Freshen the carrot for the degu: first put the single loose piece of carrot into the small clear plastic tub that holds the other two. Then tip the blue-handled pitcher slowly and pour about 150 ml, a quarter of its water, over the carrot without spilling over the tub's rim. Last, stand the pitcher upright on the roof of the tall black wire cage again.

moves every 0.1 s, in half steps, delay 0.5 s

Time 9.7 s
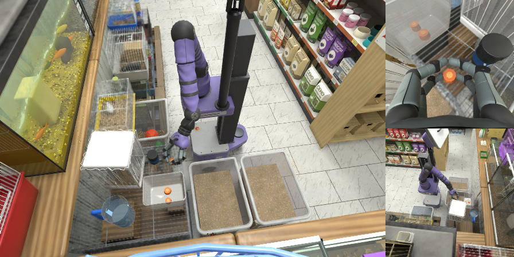C556 R463732362457567440419500558000t518490643i518505641m482519646r482480646e482624450

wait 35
R500490500
R500474498500498500500
R498456490504492501500
R496436478511484502500
R495424470514480499500
R496424468514478499500e490488534
R494426467513478502500e466496526
R491432459514474501500e445506512
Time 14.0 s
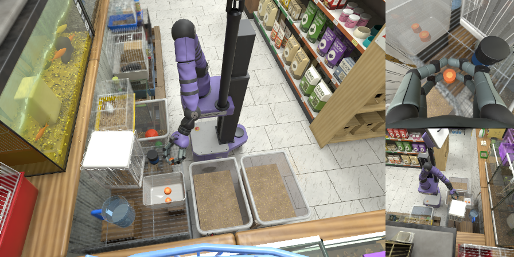C556 R463730362457567439418500558000t518490643i518505641m482519646r482480646e483623452

R493436448518470499500e432518494
R491450439518468501500
R492466432518466501500
R491482426518468501500
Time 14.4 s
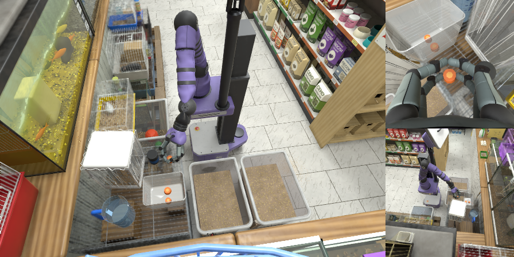C556 R463715356465572440411495546000t518490643i518505641m482519646r482480646e484619460

R488494421518468501500
R490504421516468501500
R488508425516472501500
R489508439513478502500
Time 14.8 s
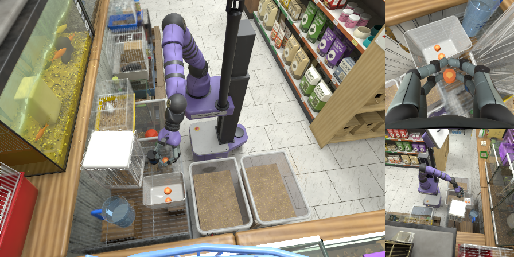C556 R461701345477579444404490525000t518490643i518505641m482519646r482480646e471623458

R491506453508482501500
R495500472504490501500
R500500488502496502500
hold
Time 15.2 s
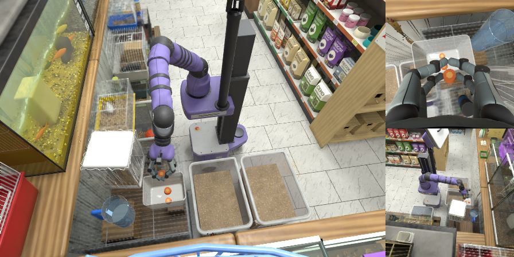C556 R459699329490587452401488500000t518490643i518505641m482519646r482480646e459639441

R498498500
hold
hold
R500514500
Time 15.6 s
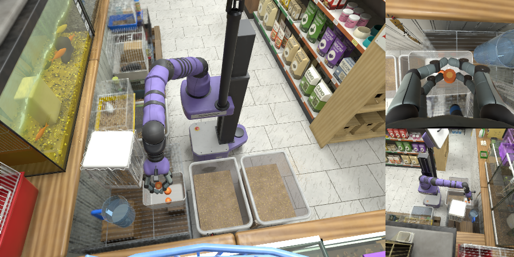C556 R458701318496591458402489485000t518490643i518505641m482519646r482480646e460653427

R498534498
R496554499
R496568501
R498572502
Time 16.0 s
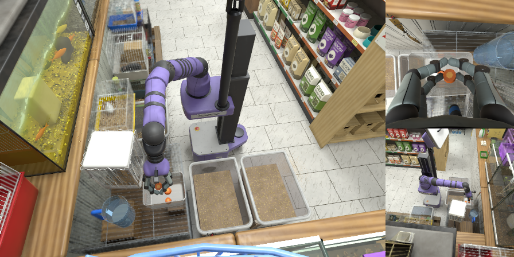C556 R458701318496591458402488485000t518490643i518505641m482519646r482480646e460653427

R498568500e489510498
R500556500
R502542500
R500534502
